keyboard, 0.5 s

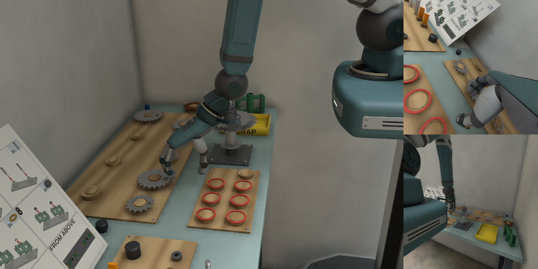R -64 494 816, -2 100 0, -99 -2 -12, 54, tips 15 12 124, 23 82 125, 7 81 125. Base. Camera 533, -2 44 90, 100 5 0

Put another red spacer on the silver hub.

B -18 0 0.0
